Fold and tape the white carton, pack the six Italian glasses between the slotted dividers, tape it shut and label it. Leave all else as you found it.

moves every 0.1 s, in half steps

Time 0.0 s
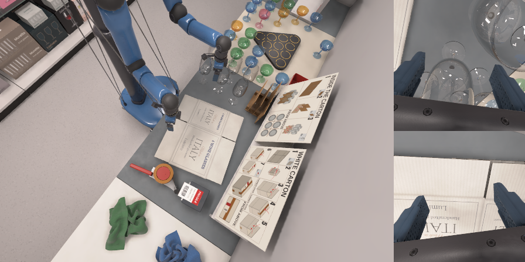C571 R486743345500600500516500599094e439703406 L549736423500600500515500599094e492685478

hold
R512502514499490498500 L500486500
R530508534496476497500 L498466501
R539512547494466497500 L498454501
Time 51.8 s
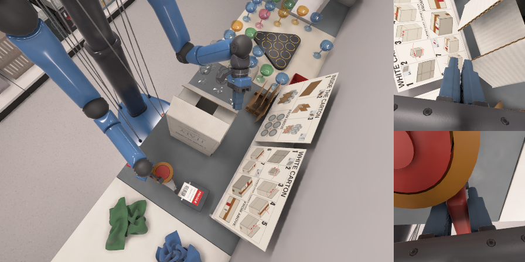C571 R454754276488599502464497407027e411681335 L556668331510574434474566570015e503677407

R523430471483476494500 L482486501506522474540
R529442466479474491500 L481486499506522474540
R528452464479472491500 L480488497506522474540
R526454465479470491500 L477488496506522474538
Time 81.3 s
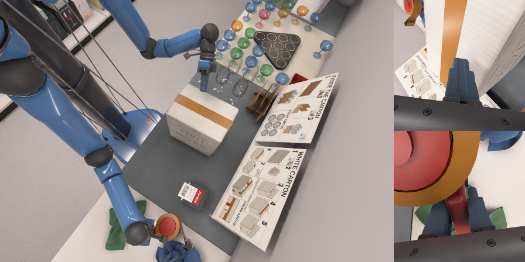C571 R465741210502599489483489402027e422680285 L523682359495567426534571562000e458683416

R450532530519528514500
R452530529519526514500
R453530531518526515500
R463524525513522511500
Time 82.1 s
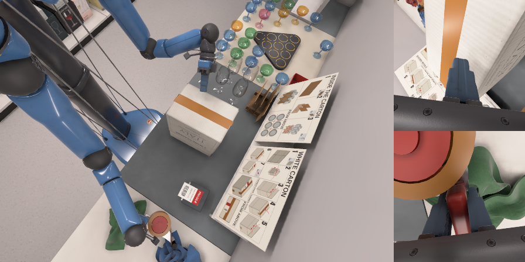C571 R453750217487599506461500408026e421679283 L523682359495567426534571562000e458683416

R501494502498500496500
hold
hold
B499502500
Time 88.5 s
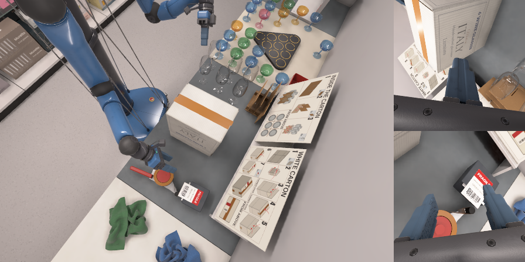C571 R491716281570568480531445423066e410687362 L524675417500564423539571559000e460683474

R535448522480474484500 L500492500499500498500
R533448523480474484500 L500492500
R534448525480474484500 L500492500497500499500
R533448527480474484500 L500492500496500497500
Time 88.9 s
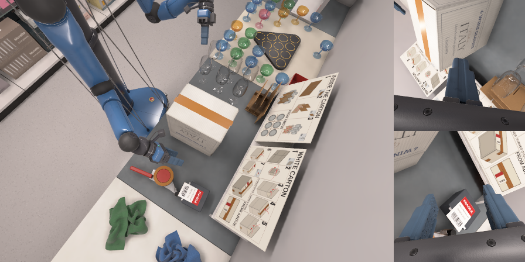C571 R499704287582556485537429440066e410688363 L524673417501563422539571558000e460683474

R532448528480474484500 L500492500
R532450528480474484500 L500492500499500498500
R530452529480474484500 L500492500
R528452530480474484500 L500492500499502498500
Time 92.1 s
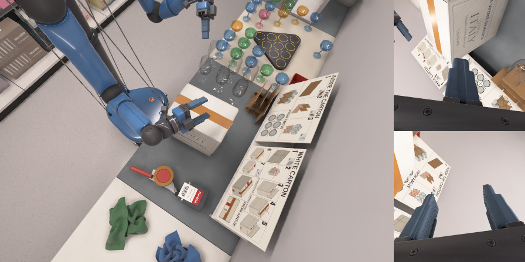C571 R524660330583506555475416547066e424683352 L525664417506559420546570555000e462682474

R510488538478478480500 L500492500
R508490539476478481500 L500492500
R509492536476480481500 L500492500499500498500
R508496539478480480500 L500492500
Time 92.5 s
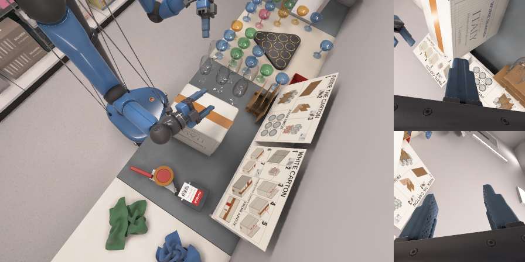C571 R527658338574505567455430556066e428681351 L525662416507558419547570554000e463682474

R507498537478478480500 L498492501499500498500
R507500537479478482500 L500492500
R507500537480478481500 L500492500499500498500
R506504540479478479500 L500492500498500496500
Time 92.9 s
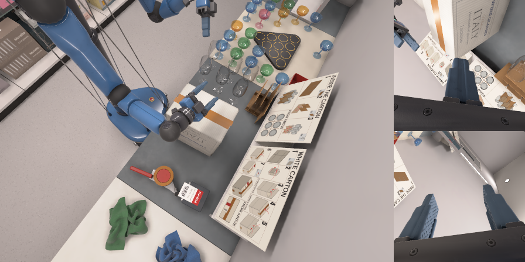C571 R528658347563507577436448557066e433679350 L525661416507558419548569554000e463682474

R506506540479478479500 L500492500
R506510540478478480500 L500492500499500498500
R505512538478478480500 L500492500499500498500
R503512539479478479500 L500492500499500498500
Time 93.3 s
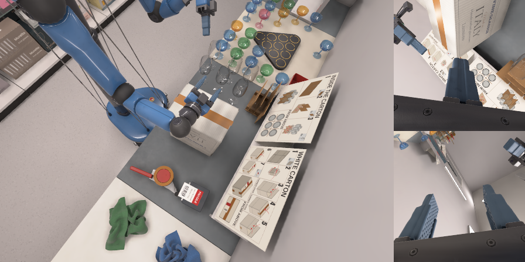C571 R530660355550511586420469551066e438677350 L525659416509557418549569553000e464682474

R503514539480476481500 L500492500499500498500
R502518540480476481500 L500492500499500498500
R502520540480476481500 L500492500499500498500
R499522539482476480500 L500492500498500496500
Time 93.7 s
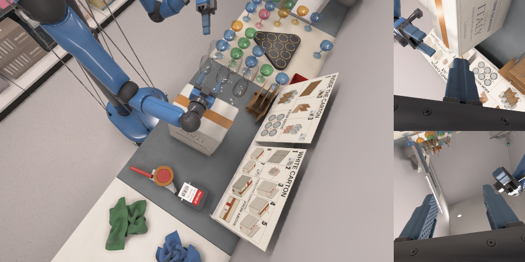C571 R530664364536518592408489538066e443675351 L525657416509556418550569553000e464681474

R500520537483478482500 L498492501
R501512522489486488500 L498496501
R499502507495496496500
hold
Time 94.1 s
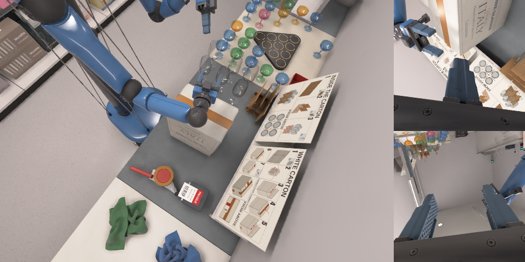C571 R530667370528522593404501529066e446674352 L525657416510555417551568552000e464681474

hold
hold
R500500500 B502492493
B504477480
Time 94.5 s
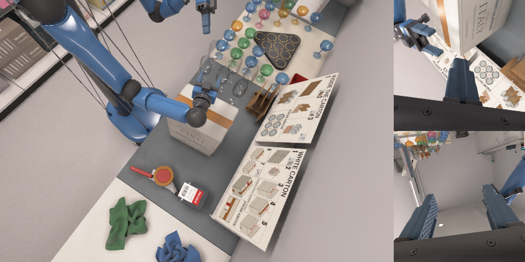C571 R530666368529523593405500530066e445674350 L525656415509555417551569551000e465681472

B506462468
B508452460
B509448456
B508450458
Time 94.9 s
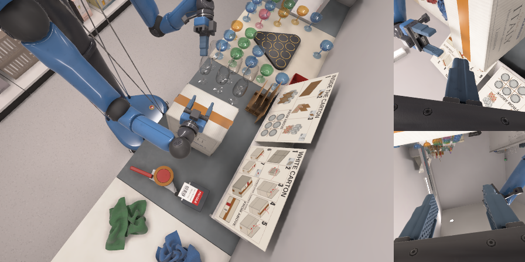C571 R519667332540522589409500541066e433674325 L520657379500555417557569545000e467681445

B506459465
B504473476
B502489489
hold
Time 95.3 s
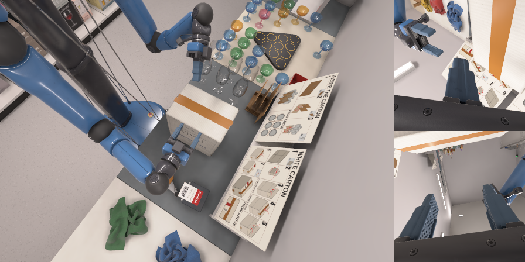C571 R509667308546522586412500547066e424674309 L513656355493556418561568542000e466681426

hold
hold
hold
hold
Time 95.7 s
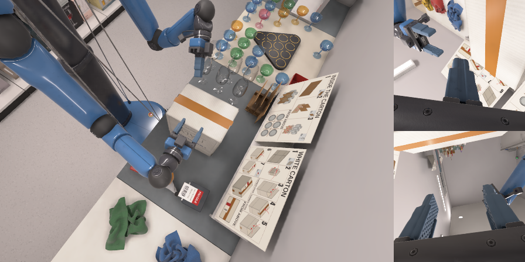C571 R511667312546523586412500547066e424674310 L515657359493555417560569541000e466681427

hold
hold
hold
hold
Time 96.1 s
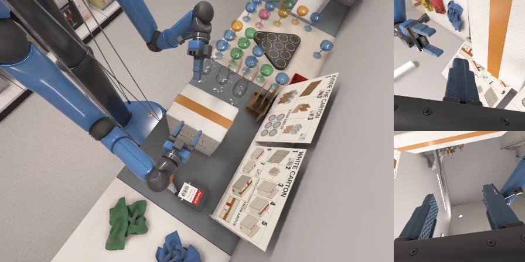C571 R510667310546522586412500547066e424674310 L514656357493556417560568541000e466681426

hold
R498508496e500508500 L498508496e500508500
R497522495e500522500 L497520495e500522500
R498536496e500536500 L498534496e500536500
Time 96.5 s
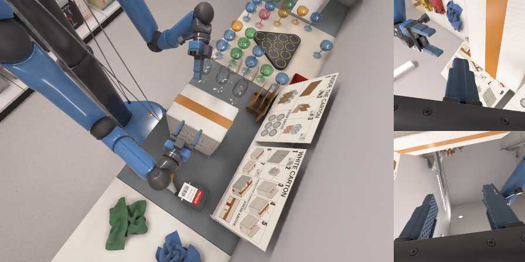C571 R510669311546522586412500547066e424676310 L514659358493556417560568541000e466683426

R500546500e500542500 L500546500e498542501
R502550504e498544501 L502552504e493544504
R502548504e498542501 L502548504e495542503
R500540500e500540500 L500540500e500540500
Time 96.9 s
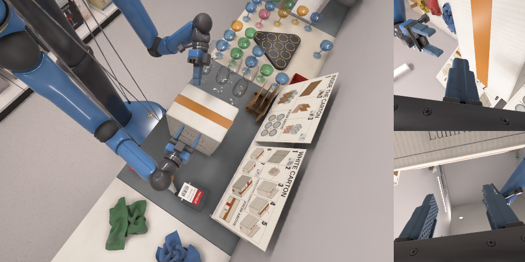C571 R510680311546522586412500547066e424686310 L515670358493555417560568541000e465693427

R497538499e500540500 L499538498e500540500
R497538499e500540500 L497538499e500540500
R500538500e500540500 L498538501e502540499
R500536500e502540499 L500536500e504540498
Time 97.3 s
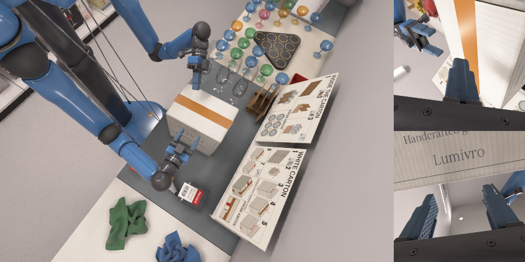C571 R510689310546522586412500547066e424695310 L514679358493556417560568541000e465702427

R501528502e502538499 L500528500e510536497
R500514500e502524499 L500514500e508522498
hold
hold
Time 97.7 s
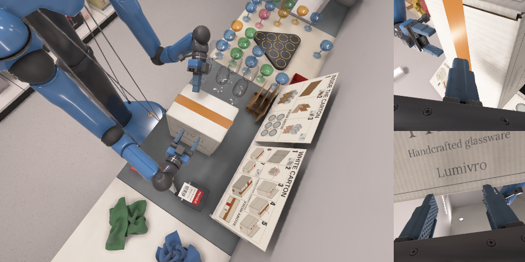C571 R510692310546522586412500547066e424700310 L515682357493555417560568541000e467707426

R498500501
hold
hold
R500508500 L511486496493504492500
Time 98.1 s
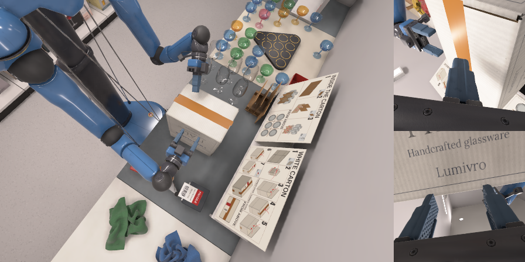C571 R510692311546522586412500547066e424700310 L514682358493555417560568541000e466707426

R497516499502500499500 L525466491483510482540
R496518497503500501500 L539448492478514476540
R496518497503500501500 L548438496480512472540
R496520497 L558430502484508470540
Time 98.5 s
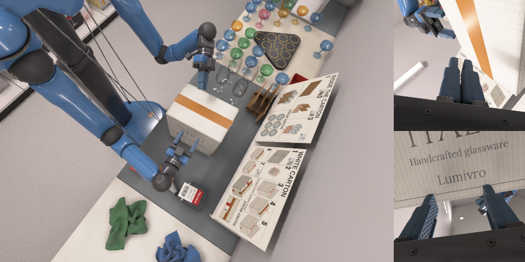C571 R509696310546521586412499547066e423701310 L522672356494545411575561526015e473704426

R496520497 L568424511490506469540
R498520496502500499500 L574426519499508469537
R498520496503500501500 L580436525503508469500
R499520498 L577462528507512471500
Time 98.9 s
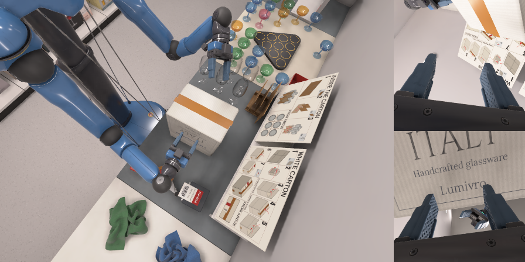C571 R509701309546520587412499547066e422701311 L539656360499543410589542519066e490693425

R500518500 L570492528512518473500
R501520502 L556526524511524478500
R501520502503500501500 L541554516506528483500
R501520502 L525574512501532486500
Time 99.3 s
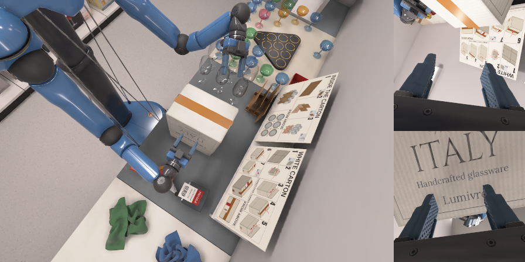C571 R509705310546519587412498547066e422701311 L552661365491550414597526504066e498685427

R500520500 L511586508498534488500
R500520500 L500596504491532489500
R501520502 L492600502486530492500
R500518504498500501500 L482600501483528494500
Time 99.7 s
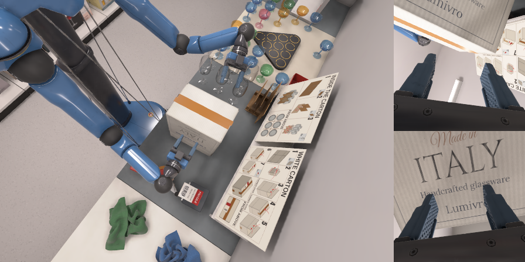C571 R509710310546519587412497547066e422701311 L552682366473545415596517478066e496687428

R501520506496500500500 L473600501480524493500
R503520505 L466598500478520494500
R500520504497500499500 L462596501477518495500
R500520504496500500500 L459594500475516496500
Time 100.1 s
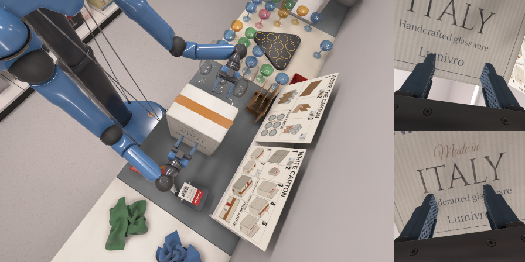C571 R510714311546521586412499547066e422702312 L545704366460532414591508460066e490693429

R500520504496500500500 L459592500475514496500
R502514504 L470564500484510495500
L488524502495504498500
L498504501
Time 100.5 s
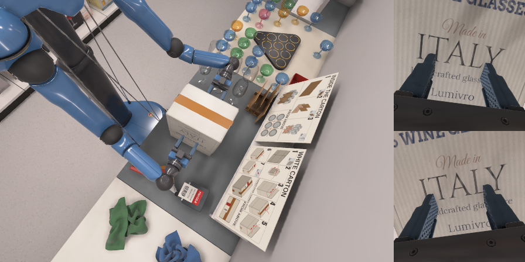C571 R510718311546523586412500547066e422702312 L539717366454522414588500453066e488695430

hold
hold
hold
R499500498
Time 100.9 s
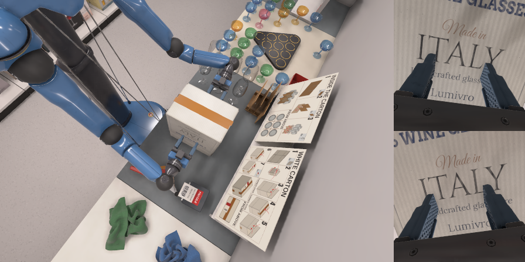C571 R510717311546523586412500547066e422702312 L539717366454523414588500453066e488695430

L501500497
R499498498
hold
hold
R507500521500498500500 L487498489
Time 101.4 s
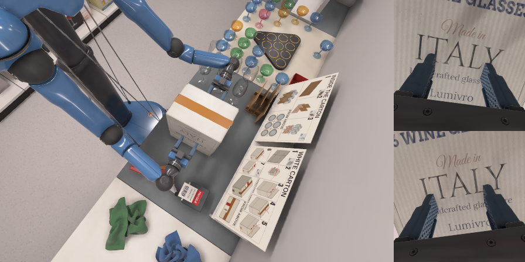C571 R510717311546523586412500547066e422702312 L539718365454523414588500453066e488695430

R516500537 L477496479499498498500
R515500535 L479498478
R511498524 L486498483
R507494512501500502500 L494494489501500502500
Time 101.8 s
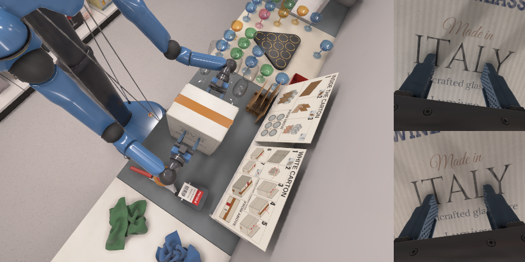C571 R513717317545523586412500547067e422703315 L536717362455523414589499454067e484698429

R505490509504498503500 L499490489501500506500
R506482506507498508500 L499482489503500510500
R506474506509500513500 L499474489506500515500
R506466506511500517500 L499466489507500521500
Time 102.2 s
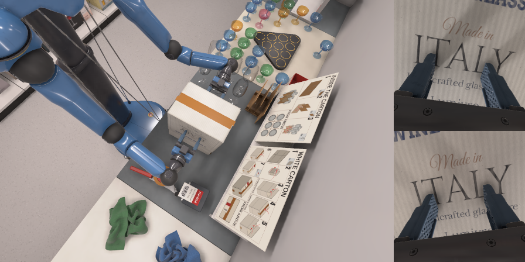C571 R514714317544521587412492547067e424702314 L536714361453522414588507454067e486697428

R506464506516500521500 L499464487509500525500
R506462503518500524500 L498462485511498528500
R505462502520500528500 L499460482511498533500
R504464500521500530500 L498466480512498534500
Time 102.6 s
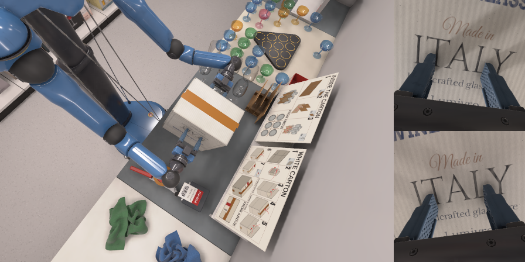C571 R514706316541518589416470545067e426699312 L537706360449517416584530455066e489694427

R504470498521500530500 L498472480512498534500
R502478499523502529500 L496478480514498533500
R501484497523502529500 L494484481514498533500
R501490497521502530500 L493492479514496533500
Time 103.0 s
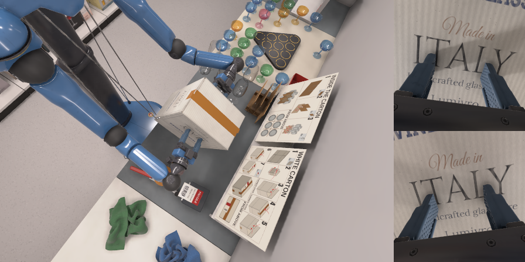C571 R514701314540512591427445539067e428697309 L537701357446512416574555460066e491692425

R498496496521502530500 L493498479514496533500
R498502496521502530500 L492502477514498533500
R495504496521504530500 L490506478514498533500
R494506494520504528500 L489508476514496533500
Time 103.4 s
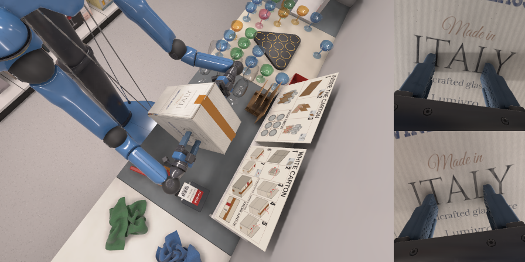C571 R514701311541507591443424531067e428697308 L537701354446506416558575468066e491691424

R493508495520504528500 L487508477516496532500
R493508495519502531500 L486510478516498532500
R493510495519502531500 L486512478516496532500
R492512493519504531500 L485514476516496532500
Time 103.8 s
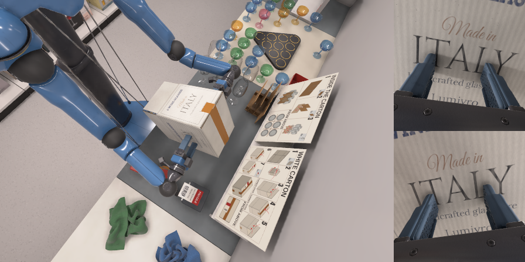C571 R512704308543503590463409521067e426697307 L535703351448502415538590479066e489693423

R490514494519506531500 L485514476517498532500
R490514494519506531500 L483516477517498532500
R490514494519504531500 L482516476517496532500
R487514493519504531500 L480516477517496532500
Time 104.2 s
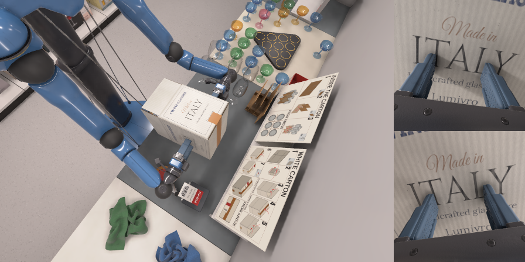C571 R509707305547501588486401508066e423699307 L533707347450500413514599492066e487695422

R488514495517504527500 L481516478516498530500
R494508501511502517500 L485512485511500519500
R500502504
hold
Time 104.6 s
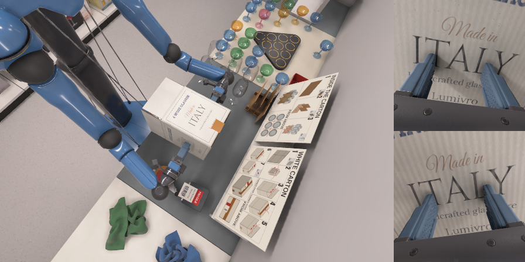C571 R507710303549500587500400500066e422700307 L531709345451499413500600499066e485696422

hold
R496504502509502513500 L489508488509498513500
R489514497516506525500 L482516480517496527500
R484518493518508529500 L479520478519498531500
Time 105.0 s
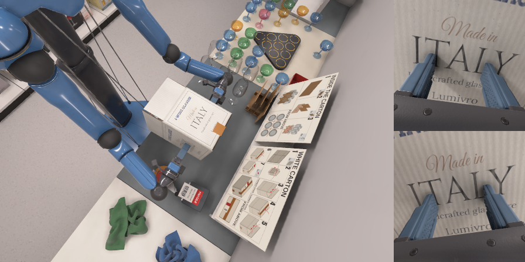C571 R506711302550501586510401495066e420701307 L530711344453500412490599505067e483697422

R485518494517506532500 L477520479519498531500
R487518493517506532500 L478520480519496531500
R486518496517506532500 L480520481521496530500
R485518497517506532500 L480522481521496530500
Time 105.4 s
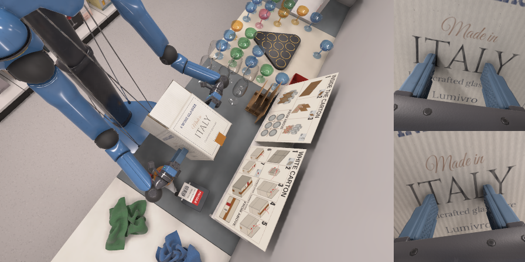C571 R502716299554502584533408481066e417702308 L526715341455502411467593518066e479699421

R485520497517506532500 L479522482521496530500
R486520496516506532500 L477520483523496529500
R487520498516506532500 L477520483523496529500
R486520499516506532500 L478520485523498529500
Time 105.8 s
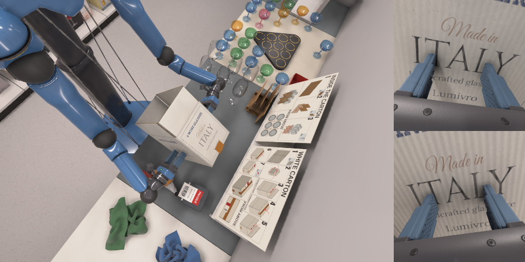C571 R498720296556506582554421469066e414703308 L523720339457506410447579531066e476702421

R487520501516506532500 L476522486523498529500
R487520501516506532500 L479522487523498529500
R487520501516504532500 L477524487523498529500
R488526502516504532500 L477528487523498529500
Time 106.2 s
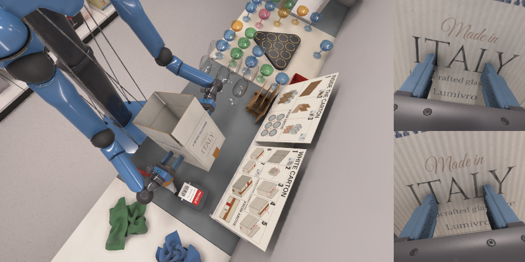C571 R494725295557511581570441459066e412704309 L519724337457510410430559541066e473703421

R488532502516504532500 L478532489523498529500
R489536504516504532500 L479536491524500528500
R489538506514504533500 L482540492524500528500
R490542508514504533500 L482544492523500529500
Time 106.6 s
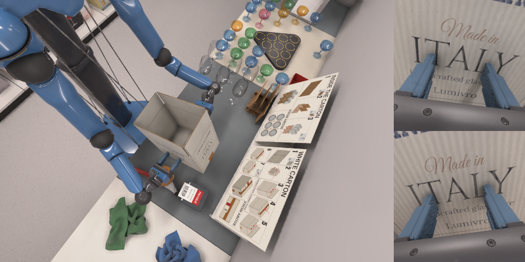C571 R491732294555516582581465452066e411704308 L516732336455516412419535548066e472703421

R490546508514504533500 L481546494522500527500
R493546508512502530500 L483544494522500524500
R495542507512502525500 L485540494519500522500
R498536508510502522500 L485536494517502518500
